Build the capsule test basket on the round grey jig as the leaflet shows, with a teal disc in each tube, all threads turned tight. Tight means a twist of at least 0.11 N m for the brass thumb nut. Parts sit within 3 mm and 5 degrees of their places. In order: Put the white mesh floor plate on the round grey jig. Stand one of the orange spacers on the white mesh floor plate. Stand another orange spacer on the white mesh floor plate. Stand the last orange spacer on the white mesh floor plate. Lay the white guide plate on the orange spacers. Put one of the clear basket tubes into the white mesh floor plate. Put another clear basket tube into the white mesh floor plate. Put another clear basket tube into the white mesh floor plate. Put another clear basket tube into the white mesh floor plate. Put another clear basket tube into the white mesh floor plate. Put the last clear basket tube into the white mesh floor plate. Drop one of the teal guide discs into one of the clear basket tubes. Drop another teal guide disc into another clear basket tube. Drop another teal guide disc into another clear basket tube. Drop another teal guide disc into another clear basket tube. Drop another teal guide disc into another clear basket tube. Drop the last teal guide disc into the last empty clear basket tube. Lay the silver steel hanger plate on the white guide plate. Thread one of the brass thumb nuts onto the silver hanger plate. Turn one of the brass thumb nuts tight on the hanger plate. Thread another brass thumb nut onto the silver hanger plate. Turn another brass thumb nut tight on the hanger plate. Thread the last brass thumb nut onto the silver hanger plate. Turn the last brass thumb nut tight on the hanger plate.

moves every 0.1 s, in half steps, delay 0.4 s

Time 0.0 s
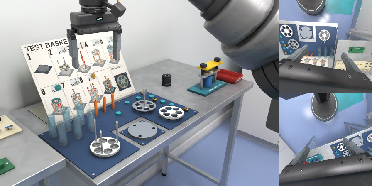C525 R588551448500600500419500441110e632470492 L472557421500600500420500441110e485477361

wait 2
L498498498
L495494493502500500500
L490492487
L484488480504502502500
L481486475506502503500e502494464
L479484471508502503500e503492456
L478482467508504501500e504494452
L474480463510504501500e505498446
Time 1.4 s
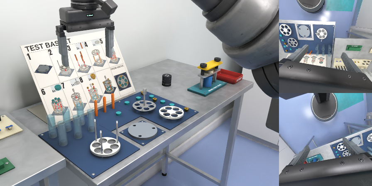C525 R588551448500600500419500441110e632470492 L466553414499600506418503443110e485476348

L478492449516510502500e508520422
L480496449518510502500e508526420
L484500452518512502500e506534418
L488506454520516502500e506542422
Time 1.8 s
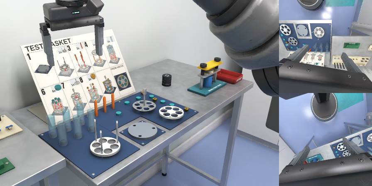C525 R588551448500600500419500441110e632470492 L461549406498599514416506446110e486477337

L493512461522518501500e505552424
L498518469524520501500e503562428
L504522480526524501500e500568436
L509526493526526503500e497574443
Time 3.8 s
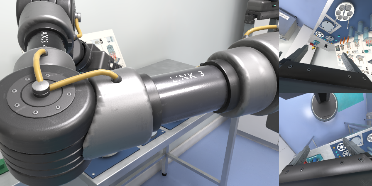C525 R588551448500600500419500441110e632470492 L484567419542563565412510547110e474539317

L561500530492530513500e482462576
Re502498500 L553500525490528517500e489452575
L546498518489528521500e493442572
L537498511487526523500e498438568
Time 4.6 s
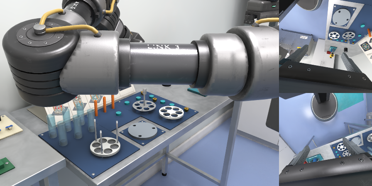C525 R588551448500600500419500441110e632469492 L509567434553576538440502580110e467526348

L495492489486512529500e520424535
L489488489487510527500e523426529
L486486486487508527500e525428523
L482486484489506525500e528432518
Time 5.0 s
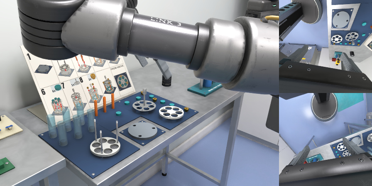C525 R588551448500600500419500441110e632469492 L512566434544586525450501586110e468515356

L478484483489504525500e529436512
L476482483489502523500e529440510
L476484481491500521500e528446505
L474484481492500519500e526452501
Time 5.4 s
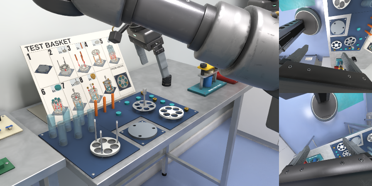C525 R588551448500600500419500441110e632469492 L511564431529595514456500590110e473500362

L474486479492500515500e523460497
L474486479492498513500e521466497
L476488481495498511500e517472494
L480490483495498509500e515478496
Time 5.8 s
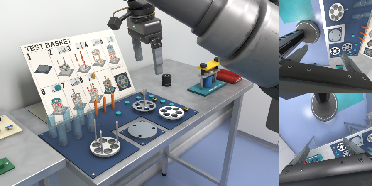C525 R588551448500600500419500441110e632469492 L505560427512599506457499590110e480486364

L485492488495498507500e512482498
L491494491e508486497
L495496495
L498498498500500502500
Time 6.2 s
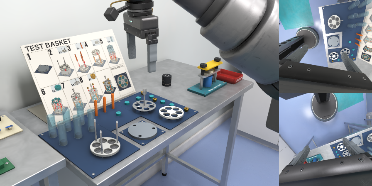C525 R588551448500600500419500441110e632470492 L500558423503600502457500590110e483480362

hold
hold
hold
B503500504
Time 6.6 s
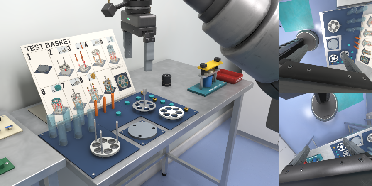C525 R588551448500600500419500441110e632469492 L499557422501600500456500590110e484478362

B512500517
B524501534
L492504501 B536502551
B544502560
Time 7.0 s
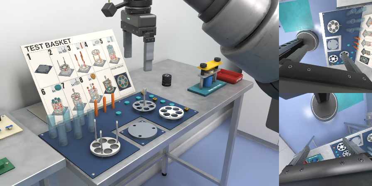C525 R588551448500600500419500441110e632469492 L499557422500600500456500590110e484478362

R490502503 B549503565
B548503566
B544503561
B536502549
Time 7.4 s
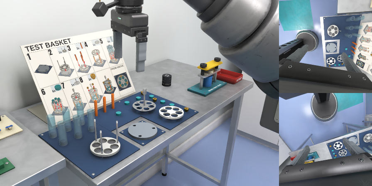C525 R577551451499600500425500434110e615469499 L490556417499600500448500585110e481478356

B524501533
B511500515
R510498501 L508496503
L510494501
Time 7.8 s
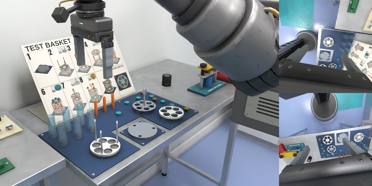C525 R548551456500600500439500421110e579469510 L470557406500600500432500574110e474478344

hold
hold
hold
hold
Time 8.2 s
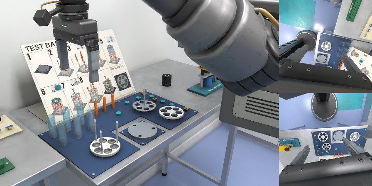C525 R539551456500600500444500417110e567469513 L464557401500600500428500569110e472478340

hold
hold
hold
hold
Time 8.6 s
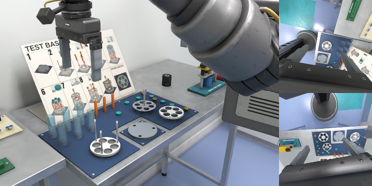C525 R540551456500600500444500417110e567469513 L465557401500600500428500570110e472478340

R496498514500506500500 L501494508500502500500
R497494528500514500500 L504486519500504500497e510480517
R496494548500522500500e537490525 L510492533500508500500e508480531
R496496562500528500500e547488528 L513506544500512500495
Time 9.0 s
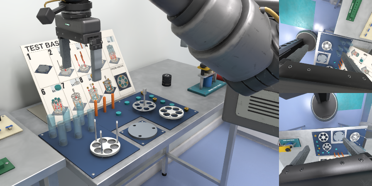C525 R541551456500600500444500417110e567469513 L466557401500600500428500570110e472478340

R495498576500534500500e548498538 L514528548500516500500
R490500583500536500500e541508545 L510546548500518500497
R487506589500538500500e545504540 L509570543500520500500
R487512589500540500500e544504536 L507586537500520500497
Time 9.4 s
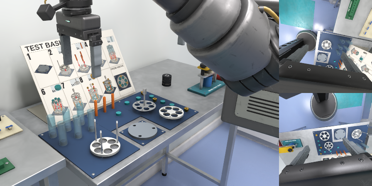C525 R540550462500600500436500423110e573468517 L466556405500600500431500572105e473475346

R489514587500540500500e538512535 L508596529500520500500
R493518588502540500500e532514532 L507598523502520500497
R491522588502540500500e526516531 L506600517502520500500
R490526583502540500500e523514525 L502598512502520500500
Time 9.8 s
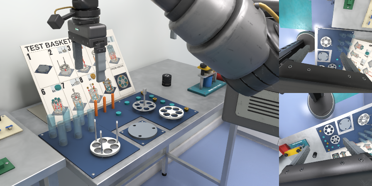C525 R538550477500600500420500439110e579469524 L468564414500600500439500579102e470478354

R491526569500534500500e517514522 L501586508500516500500
R493522556502528500500 L501570504500514500500
R497514538502518500500 L502546502500510500500
R499510524502512500500 L502530500500506500497
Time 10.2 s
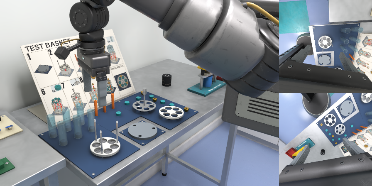C525 R536555497500600500406500467110e587473532 L470586419500600500453500588096e462492365

R499506512500506500500 L502514500502502500497
R500502504 L502506500502500500497
L500500500500500500500
hold
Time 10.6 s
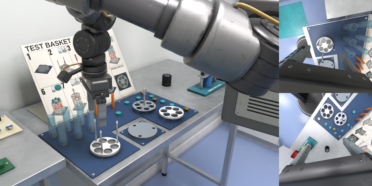C525 R535559507500600500401500484110e589475535 L470599420500600499461501592096e460499368

hold
hold
L500500500
hold
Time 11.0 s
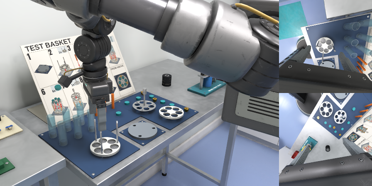C525 R534559508501600500401500486110e589476535 L470600420500600500461500592093e459500369

hold
L500514500
L500528502
L500538502
L500540500
L500538498
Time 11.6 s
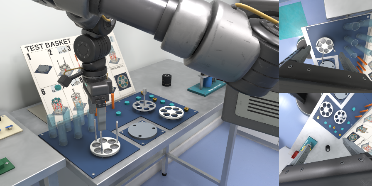C525 R534559508500600500401500486110e589476535 L470600420500600500461500592093e459500369

L500532498
L500516500
L502506500
hold
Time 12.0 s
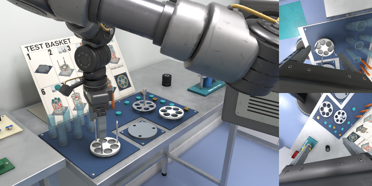C525 R534559508500600500401500486110e589476535 L470609420500600500461501592093e457506371

L500500500502500500472
hold
hold
hold
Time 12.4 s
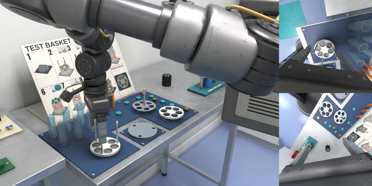C525 R534559508500600500401500486110e589476535 L470611420500600500461500592093e457508371

hold
hold
hold
hold
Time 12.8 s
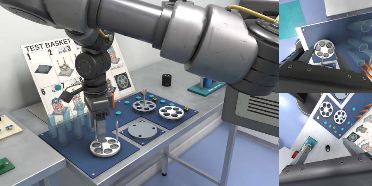C525 R534559508500600500401500486110e589476535 L470611420500600500461500592073e457508371

L505482505500502500500
L511466509e511468507
L525454523500504500500
L542456533500506500500
L558466550500506500500
L569480561500506500500
L578502570500508500500
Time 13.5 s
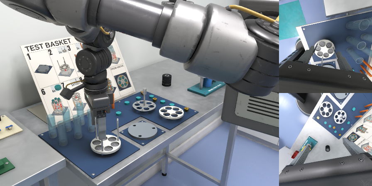C525 R534559508501600500401501486110e589476535 L471607422500600500462500592073e459503372

L580520572500508500500e532512601
L572528565500506500500
L560526552500506498500
L542520535
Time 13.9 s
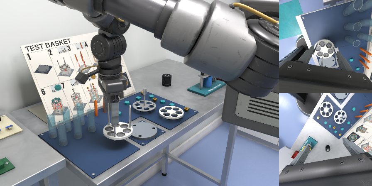C525 R534559508500600500401500486110e589476535 L483601432500600500466499594073e463500386

L526514521
L513508510
hold
hold
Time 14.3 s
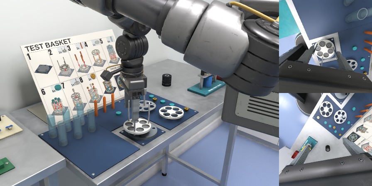C525 R535559509500600500401500486110e589476535 L497607444500600500471500596073e468504402

L500498500
hold
L498500500500502500500
L498502500
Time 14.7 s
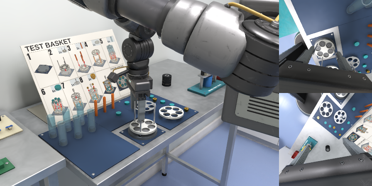C525 R534559508500600500401500486110e589476535 L499608446500600500471500596073e469506404

L498504502
L500506500
L500508500
L500508500
L500506500
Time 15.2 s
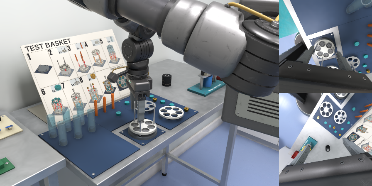C525 R534559508500600500401500486110e589476535 L499609446500600500472500596073e469506404

hold
hold
hold
L500500500500500500513
